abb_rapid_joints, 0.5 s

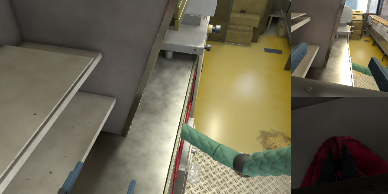R joints 15 25 20 66 -118 39 -52, 858 -717 688, 90 3 -44, 4 -100 0, 10. L joints 61 44 -29 114 124 -56 140, 680 116 1434, 3 -100 -7, -98 -2 -22, 110. Torso joints 721. Camera 514 399 1928, 20 -74 -65, -97 -26 0
T_ROB_R: MoveAbsJ [15.1,25.2,20.4,66.4,-117.7,38.5,-52.0], vmax, fine, tool0;
T_ROB_R: g_MoveTo 10.3;
T_ROB_L: MoveAbsJ [61.3,44.2,-29.1,114.1,123.9,-55.6,139.9], vmax, fine, tool0;
T_ROB_L: g_MoveTo 110.0;
Set_torso [721.3];

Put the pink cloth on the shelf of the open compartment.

T_ROB_R: MoveAbsJ [14.5,25.6,20.4,67.9,-118.2,39.3,-50.7], vmax, fine, tool0;
T_ROB_R: g_MoveTo 60.3;
